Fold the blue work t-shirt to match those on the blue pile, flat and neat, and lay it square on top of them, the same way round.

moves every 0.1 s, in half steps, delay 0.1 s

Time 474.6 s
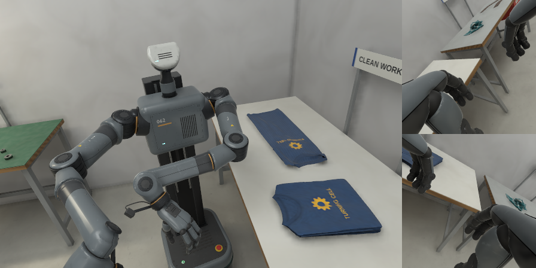C530 R456664330509599507598493480053t517512623i527581624m506581625r484581621e384609405 L470664369502600490412507547052t517488624i527419625m506419625r484419621e521624438

B500500510
B500500517
B500500523
R504502500 B501500528
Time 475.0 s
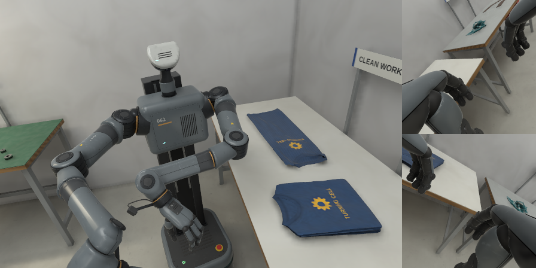C530 R460663331509599507598492483053t517512623i527581624m506581625r484581621e386609404 L473663370503599490411507545052t517488624i527419625m506419625r484419621e523624440

L503498503500498500500 B502500533
B502500538
B501500543
R503500499 B501500547
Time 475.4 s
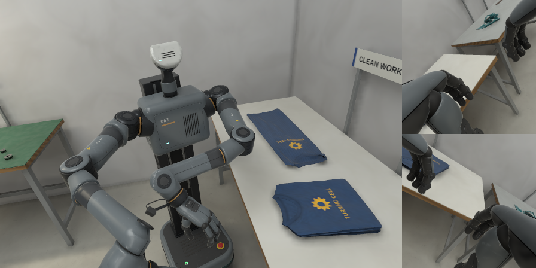C530 R478663332508599508599492492053t517512623i527581624m506581625r484581621e398609397 L488663372504599490407507535052t517488624i527419625m506419625r484419621e530624447

L502500501 B502500551
B503500556
B503500561
R502500501 B502500564
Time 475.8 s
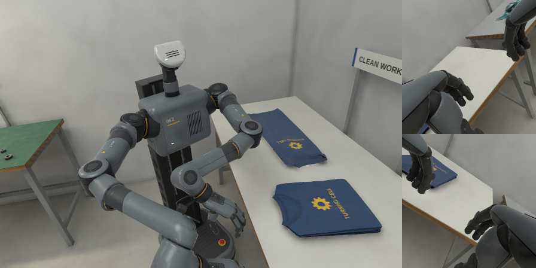C530 R507664337507599509599492508053t517512623i527581624m506581625r484581621e417609389 L510664378505599491402507520052t517488624i527419625m506419625r484419621e540624458

L502500501 B502500568
R500498503 B503500571
B503500574
L501500501 B503500577
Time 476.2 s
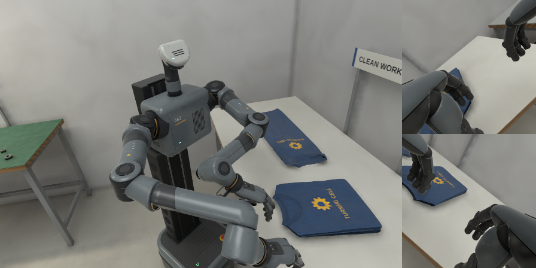C530 R542664350505599510596492528053t517512623i527581624m506581625r484581621e443609382 L536664392507599492400507500052t517488624i527419625m506419625r484419621e549624476

R501500502 B503500580
B504500582
B504500583
B503500584
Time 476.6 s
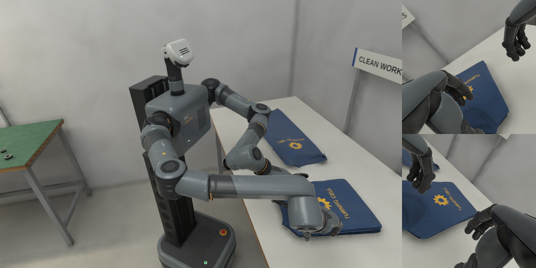C530 R579664375502599511586492550053t517512623i527581624m506581625r484581621e475609382 L564664413509599494403507476052t517488624i527419625m506419625r484419621e556624499

B503500586
B504500586
B504500586
B503500586
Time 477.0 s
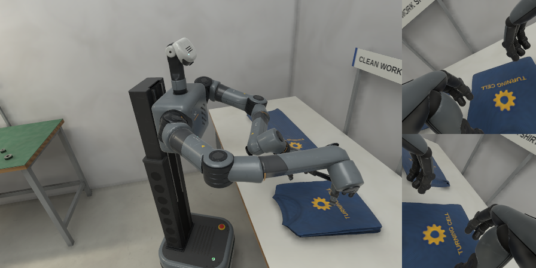C530 R610664410499599511571492570053t517512623i527581624m506581625r484581621e508609391 L586664443510599496413507452052t517488624i527419625m506419625r484419621e557624524

B503500585
B504500585
B504500583
B503500582
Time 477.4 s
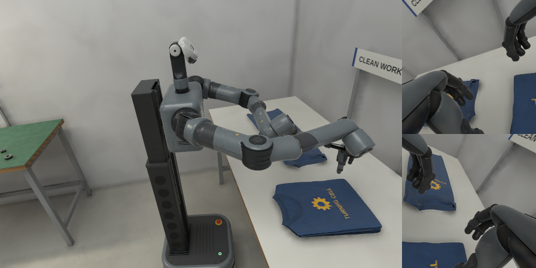C530 R632664452496599511550492586053t517512623i527581624m506581625r484581621e538609407 L600664478510599499428507431052t517488624i527419625m506419625r484419621e551624548

B503500579
B503500577
B503500574
B503500571
